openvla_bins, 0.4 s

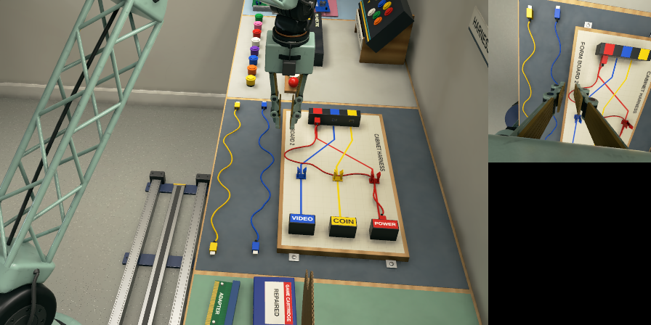R 112 -119 1486, -1 77 64, 100 6 -6, 26. Base. Camera 978, 1 -76 -65

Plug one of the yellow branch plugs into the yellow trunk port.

86 91 175 128 128 128 37 128 128 128
